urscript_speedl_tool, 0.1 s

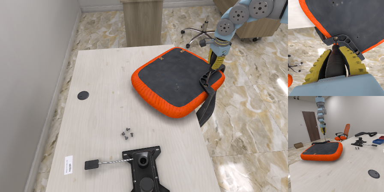R 337 612 685, 0 100 -1, -26 1 96, 17. Base. Camera 854, -1 78 63, 100 2 0

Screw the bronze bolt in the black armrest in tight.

speedl(in_tool([-0.011, 0.001, -0.001, -0.01, 0.05, -2.02]), a=5)
rq_move(243)
set_base([0.000, 0.000, 0.00])
